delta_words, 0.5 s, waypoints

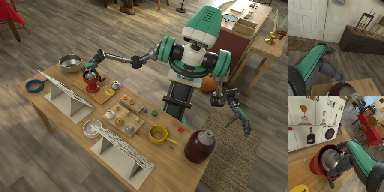R -353 997 1101, 0 100 1, -100 0 7, 91, tips 15 -7 125, 23 100 125, 6 100 126, -10 40 66, -21 40 59. L 614 842 530, -38 59 -71, -88 0 48, 96, tips 15 12 123, 21 -106 124, 4 -106 125, -13 -107 122, -28 -104 102. Base. Camera 1182, 7 74 67, 100 -9 0

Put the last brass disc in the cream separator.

R right 5 up 63 near 7 close 5t500503500i500496500m500497500r500500500l500500499 L right 0 B500500500
